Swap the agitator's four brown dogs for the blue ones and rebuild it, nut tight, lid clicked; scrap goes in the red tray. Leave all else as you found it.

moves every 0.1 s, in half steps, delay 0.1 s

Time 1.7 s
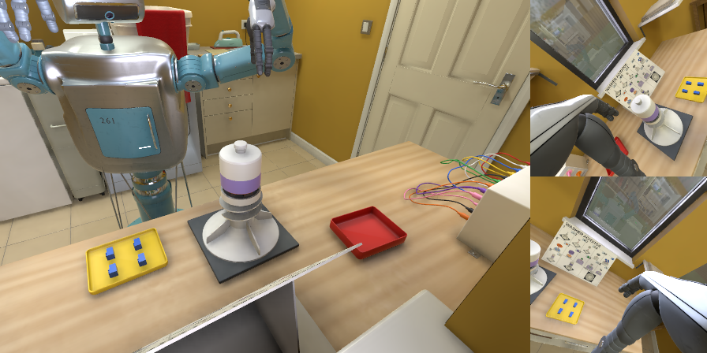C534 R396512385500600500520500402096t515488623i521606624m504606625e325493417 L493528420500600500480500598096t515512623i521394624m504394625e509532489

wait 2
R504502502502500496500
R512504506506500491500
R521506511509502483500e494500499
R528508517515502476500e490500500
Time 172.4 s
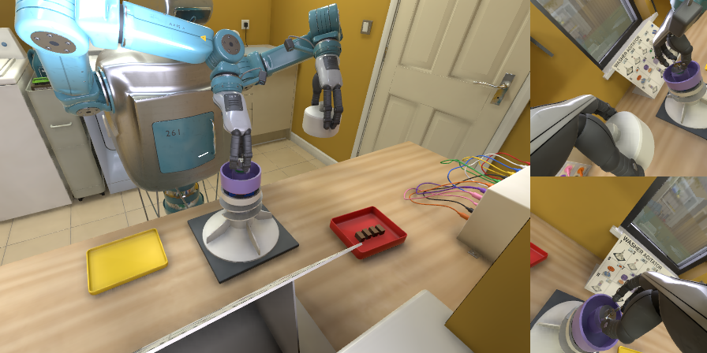C534 R485568377499600500524500403034t522523623i524576625m500568621e413506376 L534555411500600500480500598086t515504624i521403626m504404626e547524504

R504464499500500497500t516503498m506507504
R479472489500494500500t488496503m505505503e465484494
R453478478500484500500t479494503e440488478
R432488466501476502500t480494503e411498459
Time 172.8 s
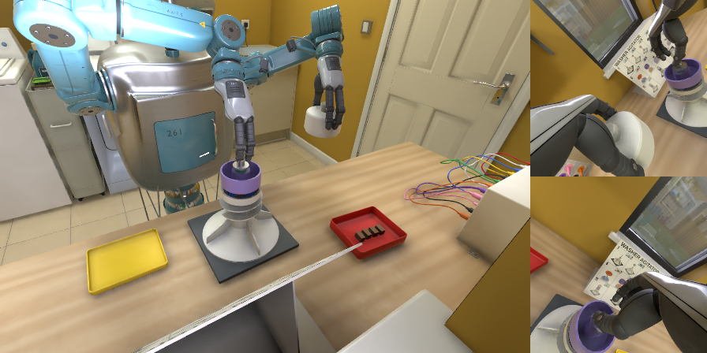C534 R485562377500600500526500403037t536523622i524576625m505575625e410503376 L535555411500600500480500598086t515504624i521403626m504404626e547524504

R417494457501470502500t488497501e391510452 L495500496
R411496455500468500500t495498500e378520455 L486500491
R408498455500468500500e374532460 L470498480
R409496453500468500500e371540470 L453496468500502500500
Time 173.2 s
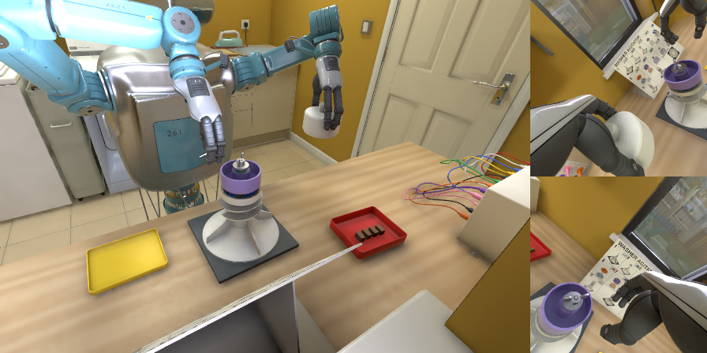C534 R466560367500600500548499412044t516518624i524576625m506576626e381507364 L532556410500600500480500598086t515504624i521403626m504404626e547523502

R409496453501468502500e376550479 L436496456
R408496452501468502500e377558490 L423496448500502500500
R412498454501470502500 L416496443500502500500
R421498459500472500500 L415496441500504500500e466460423
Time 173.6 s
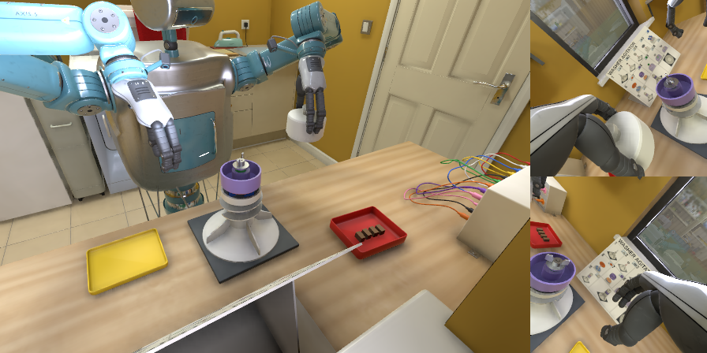C534 R449559358500600500565500424044t515517624i524576625m506576626e361516362 L520555402500600500481500598086t515504624i521403626m504404626e544517492

R439498469500476500500 L415498441
R457498480500484500500 L414498443
R476498488 L416502443
R492500496500498503500 L420506445500502500500e450478427
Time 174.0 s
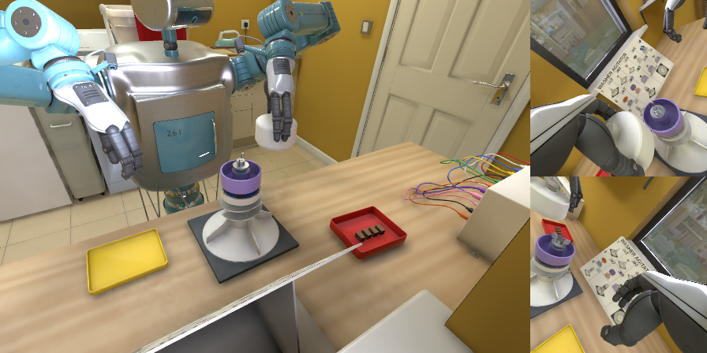C534 R435559351501600500577499437044t515517624i524576625m506576626e344527363 L502554389500600500483500599086t515504624i521403626m504404626e536510475

L432514454
L452526466
L474532482
L491530494
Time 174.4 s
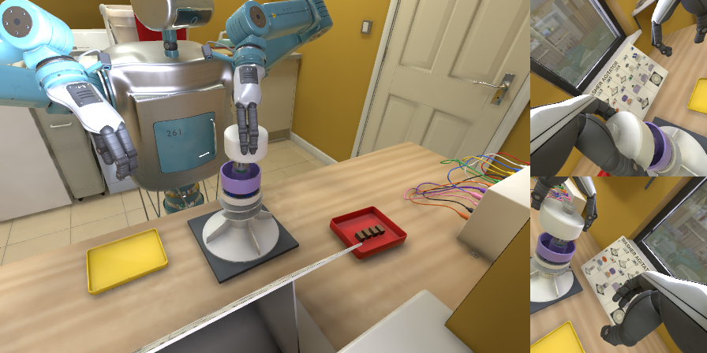C534 R434559351500600500578500438044t515517624i524576625m506576626e344527363 L487558379500600501484499599086t515504624i521403626m504404626e527507462

L497520500
L500508500
hold
hold
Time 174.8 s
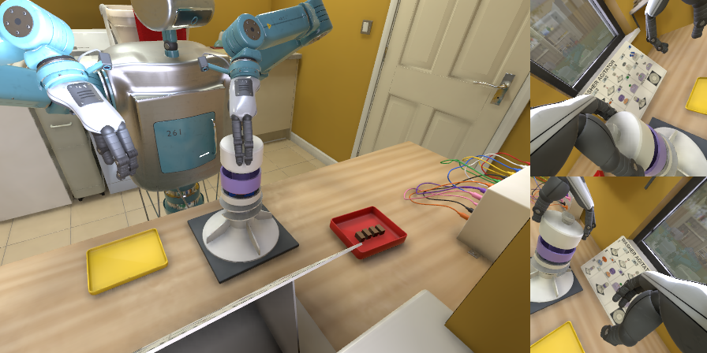C534 R434559351500600500578500437044t515517624i524576625m506576626e344527363 L486562378500600500484500599086t515504624i521403626m504404626e527508460

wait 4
L498498501
hold
hold
hold
L499504498503500500500
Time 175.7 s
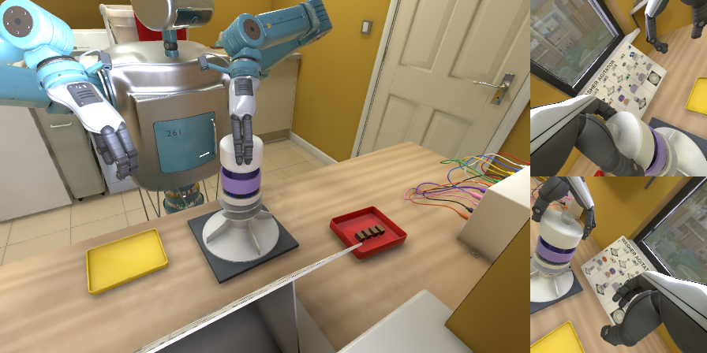C534 R434559351500600500578500437044t515517624i524576625m506576626e344527363 L486562378500600500484500599086t515504624i521403626m504404626e527508460

L498508497506500501500
L498512497507500500500
L499514496510500500500
L500512497
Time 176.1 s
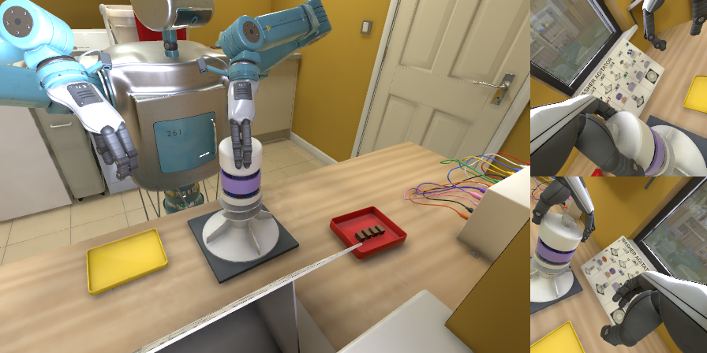C534 R434559351500600500578500437044t515517624i524576625m506576626e344527363 L485564378500600505484496599086t515504624i521403626m504404626e527509458

L500510497503500500500
L499506496
L501502492
L501502494499500498500
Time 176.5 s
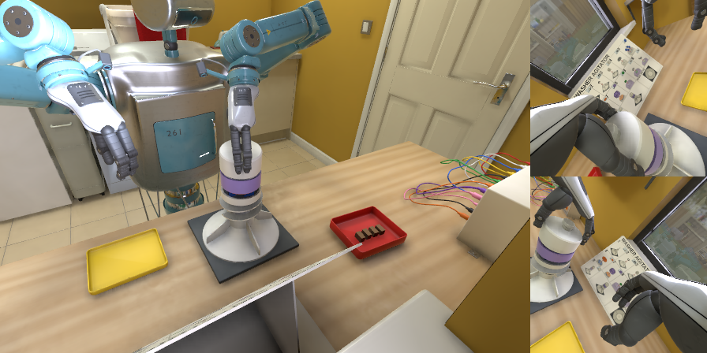C534 R434559351500600500578500437044t515517624i524576625m506576626e344527363 L485566377500600507484493598086t515504624i521403626m504404626e526510456

L500502500497500500500
L500502503494500499500
L500502503494500499500e502494509
L500504503492500499500e502494509
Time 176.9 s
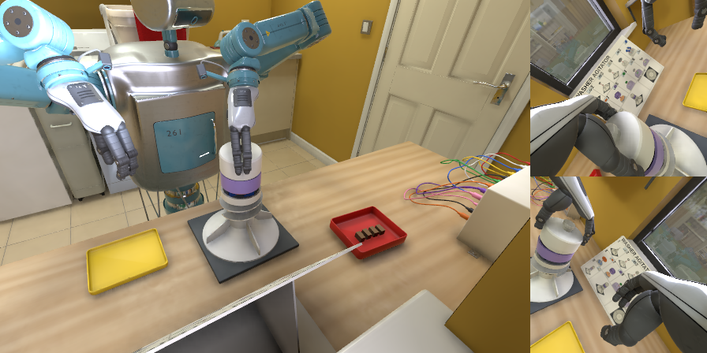C534 R434559351500600500578500437044t515517624i524576625m506576626e344527363 L485566377501600504484496599086t515504624i521403626m504404626e526510456

L499504506492500499500
L499504506494500499500
L499504506494500499500
R499500498
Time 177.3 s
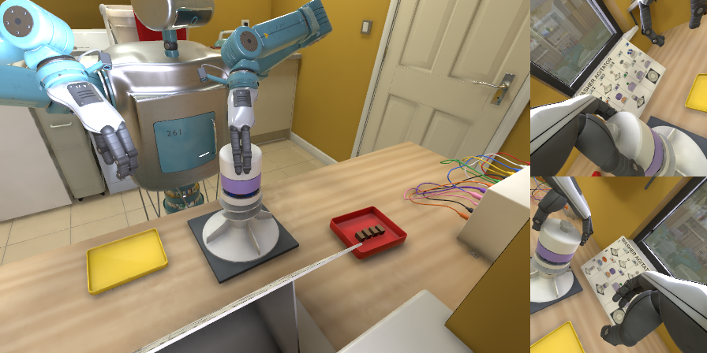C534 R434559351500600500578500437044t515517624i524576625m506576626e344527363 L485567377501600499484501599086t515504624i521403626m504404626e527509458

L500500503
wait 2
Lt500483502i500510502m500507500
Lt501468501i500519502m500512499
L500506500t502455497i500528501m500516498
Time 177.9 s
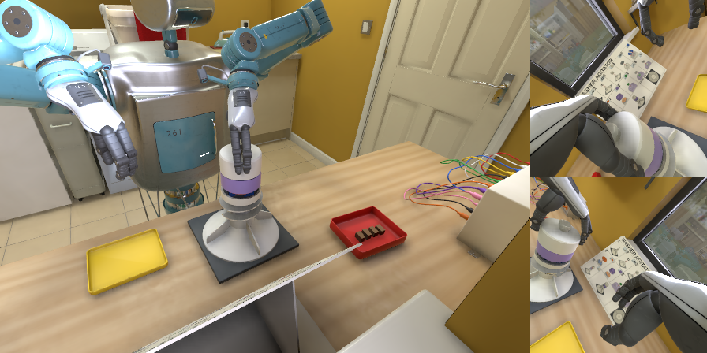C534 R434559351500600500578500437044t515517624i524576625m506576626e344527363 L485567378501600498484502599085t515504624i521403626m504404626e527509459

L500510500t502455497i499529501
L500516500t502455496i499529500m501517498
L500522500
L500526500
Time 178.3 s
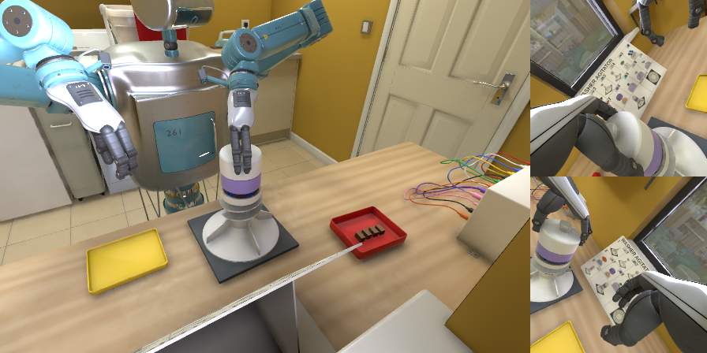C534 R434559351500600500578500437044t515517624i524576625m506576626e344527363 L485568378501600497484503599083t515502625i522404626m503405625e528510459

L500530500t503453496m501516499
hold
L503528500504500499500
L501520502
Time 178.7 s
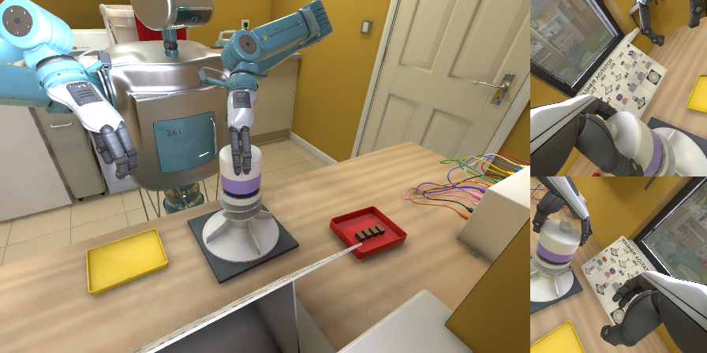C534 R434559351500600500578500437044t515517624i524576625m506576626e344527363 L485568378501600497484503599083t514503624i522405626m503405625e528510459

L500512500
L500504500
L500498500e496494501
L500498500e496494501
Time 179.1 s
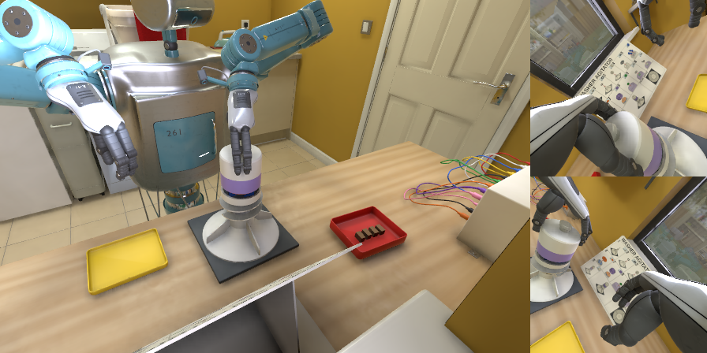C534 R434559351500600500578500437044t515517624i524576625m506576626e344527363 L485568378501600498484502599083t515502624i522405626m504405625e527510459

Le494494499
L500498500
hold
Lt502457497i498525501m501515499
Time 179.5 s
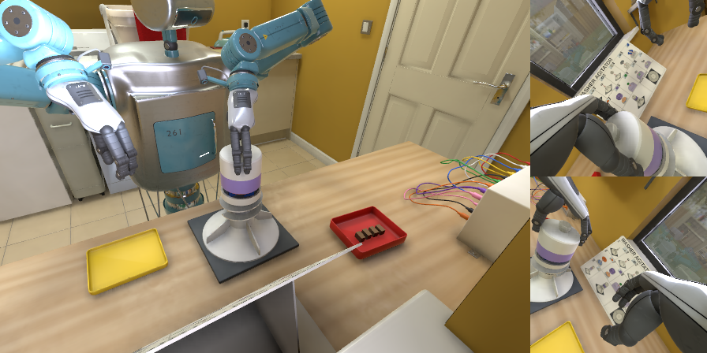C534 R434559351500600500578500437044t515517624i524576625m506576626e344527363 L485568378502600498484502599083t515502624i522404626m504405625e527509459

Lt501465499i498520501m501512499
Lt501474501i498514502m501509500
L500494500t500483502i499508502m500506500
L500490500t500488501i499506501m500505500
L500490500t500491501i499505501m500504500
L500490500t500493501i499504501
Lt500494501i499503501m501503500
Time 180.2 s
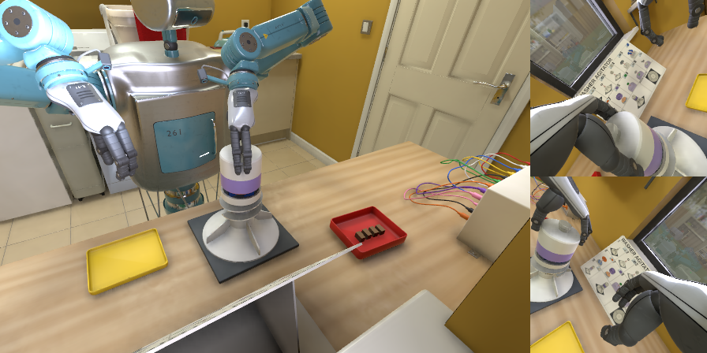C534 R434559351500600500578500437044t515517624i524576625m506576626e344527363 L485568378502600499484502599085t515503624i522402626m503404626e527509459

Lt500495501i500503501
Lt499495501i500502501m501502500
Lt499496501i500502500
hold
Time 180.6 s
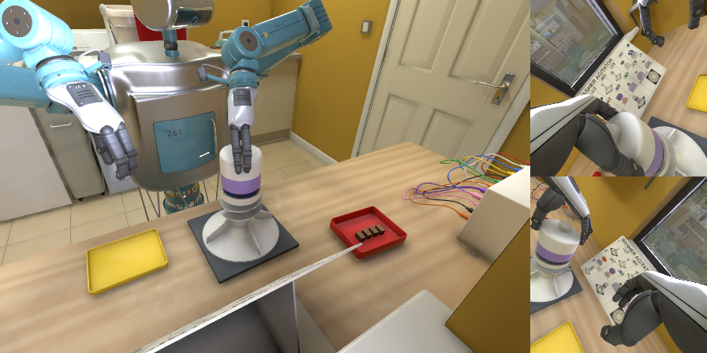C534 R434559351500600500578500437044t515517624i524576625m506576626e344527363 L485567378502600498484502599087t515504624i522401626m504403626e527509459

hold
Lt500497500i500501500m500501499
Lt500499500i500500501m500501500
Lt500501500i500499500m500499500
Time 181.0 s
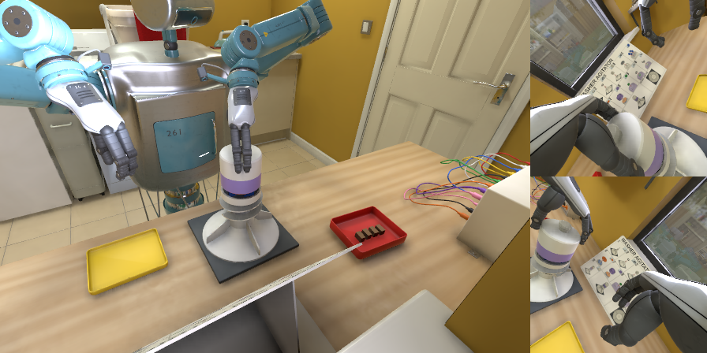C534 R434559351500600500578500437044t515517624i524576625m506576626e344527363 L485567378502600498484502599088t515505624i522401626m504403625e527508459

Lt500502500i500499500
Lt500502500i500499500m500498500
Lt500502500i500497499m500497500
Lt500505499i500495498m500493500
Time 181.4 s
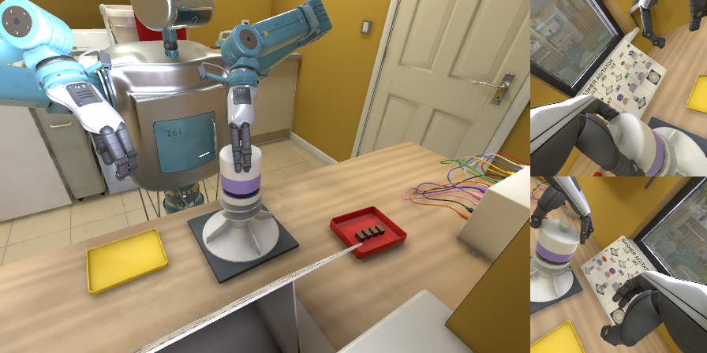C534 R434559351500600500578500437044t515517624i524576625m506576626e344527363 L485566378502600498484502599092t514507624i522399626m504401626e527508459

L500502500t501504499m500493500
Lt501503499
hold
Li499499500
hold
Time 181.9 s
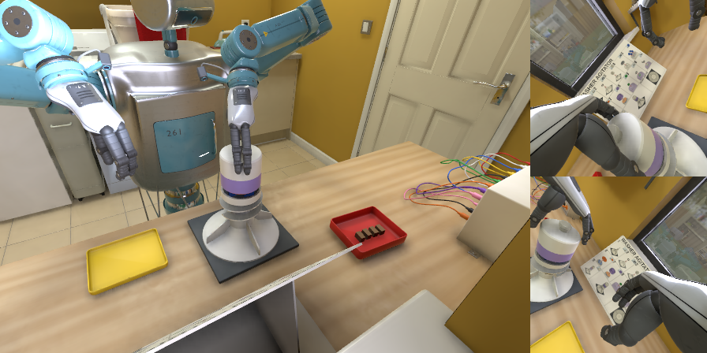C534 R434559351500600500578500437044t515517624i524576625m506576626e344527363 L485566378502600499484502599096t515512623i522395624m504394626e527508459

hold
hold
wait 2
L500498500
L500488500
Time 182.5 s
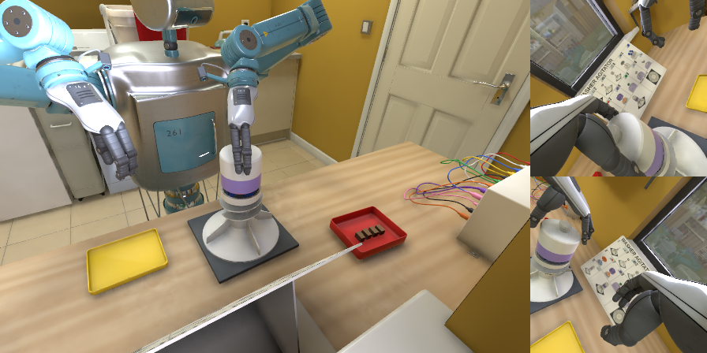C534 R434559351500600500578500437044t515517624i524576625m506576626e344527363 L485567378502600499484502599096t515512623i521394624m504394626e527508459

L500472500
L502452503
L509440508
L531446521
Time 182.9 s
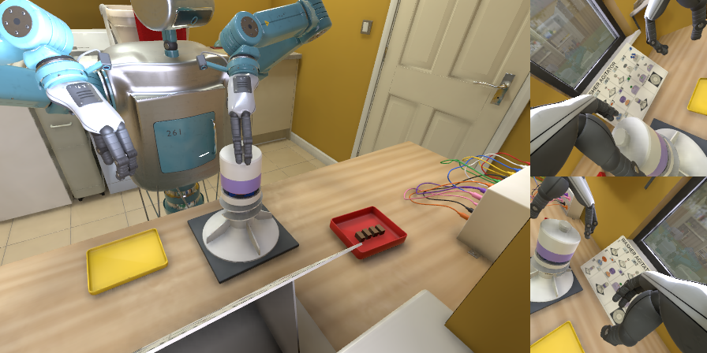C534 R434559351500600500578500437044t515517624i524576625m506576626e344527363 L486559378502600498484502599096t515512623i521394624m504394626e527507460

L556462538500498500500e531498554
L577480552501498502500e544508572
L589492561501498502500e552522581
L594496564e549530584
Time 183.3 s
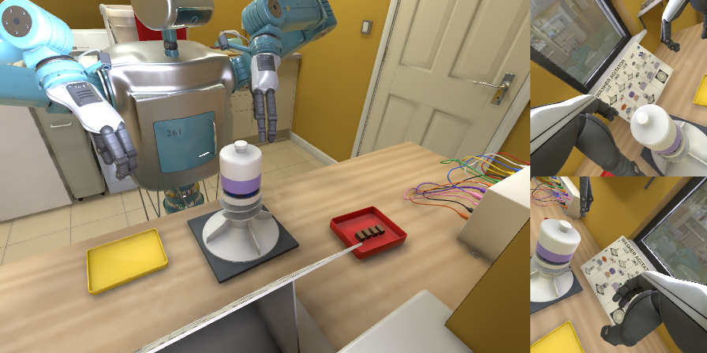C534 R434559351500600500578500437044t515517624i524576625m506576626e344527363 L499552387501600499483502599096t515512623i521394624m504394626e533507471

L594494564503498500500e542532581
L591494564e536536581
L590496562501498502500e529538578
L586496557
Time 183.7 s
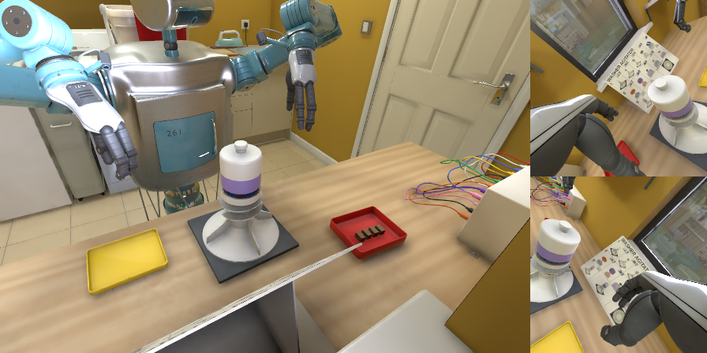C534 R434559351500600500578500437044t515517624i524576625m506576626e344527363 L519551401500600499482501598096t515512623i521394624m504394626e542514490

L576496550502498499500
L552496536502498499500
R500500500 L531498521
L514500509
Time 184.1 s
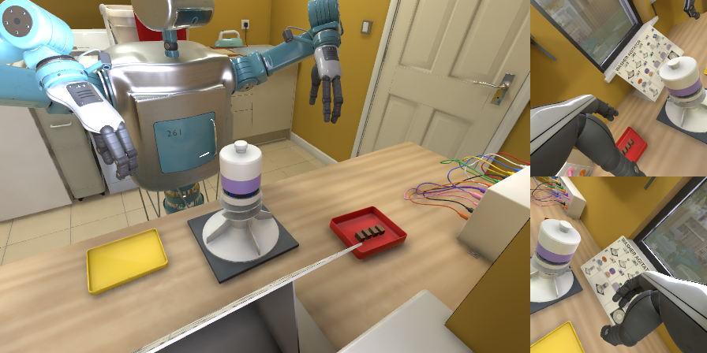C534 R434559351500600500578500437044t515517624i524576625m506576626e344527363 L533550411500600499481501598096t515512623i521394624m504394626e546521502

L505500504
hold
hold
hold
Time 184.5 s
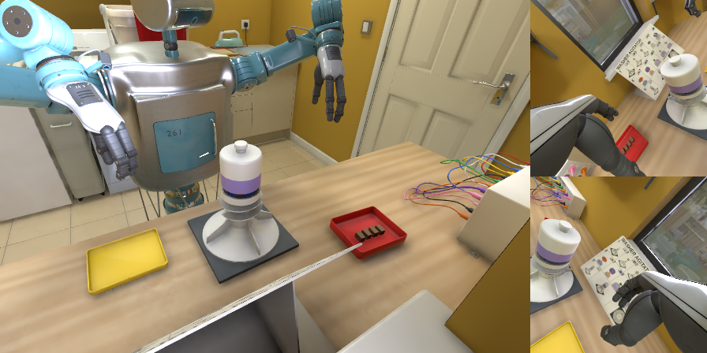C534 R434559351500600500578500437044t515517624i524576625m506576626e344527363 L534550411500600500481500598096t515512623i521394624m504394626e546522503

hold
hold
hold
hold
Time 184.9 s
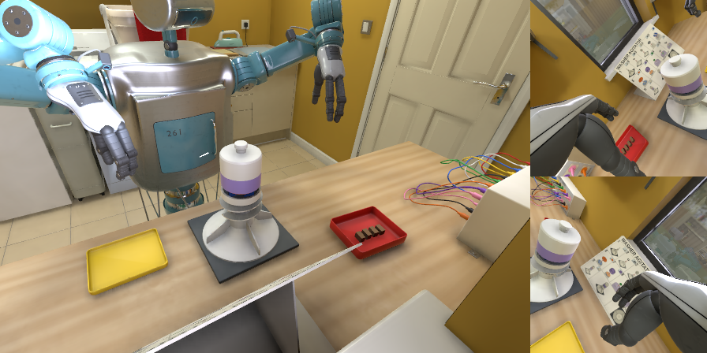C534 R434559351500600500578500437044t515517624i524576625m506576626e344527363 L534550411500600500481500598096t515512623i521394624m504394626e546522503

hold
hold
hold
hold
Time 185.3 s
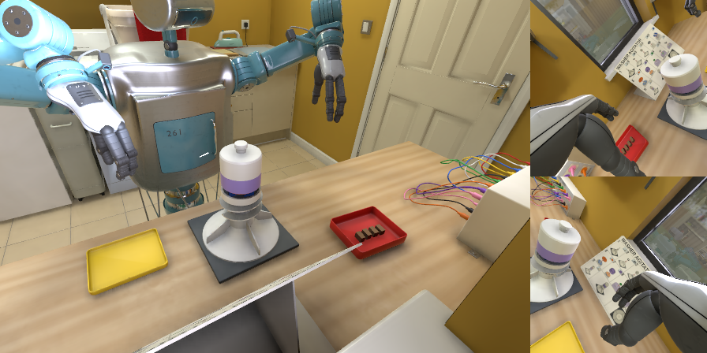C534 R434559351500600500578500437044t515517624i524576625m506576626e344527363 L534550411500600500481500598096t515512623i521394624m504394626e546522503

done
